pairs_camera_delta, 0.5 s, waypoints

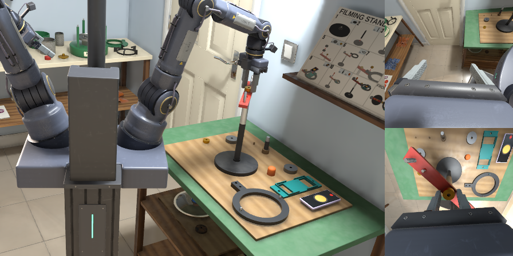R 213 -154 1692, -10 89 44, 60 41 -69, 39. L -553 -307 1690, 47 38 80, 54 59 -60, 110. Base. Camera 1717, 10 -89 -44

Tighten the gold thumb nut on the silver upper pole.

R: position x=+0 y=+0 z=+0 rotation rx=+6.0 ry=-53.5 rz=-26.2 | L: position x=+0 y=+0 z=+0 | base forward=+0 left=+0 turn_left=+0.0
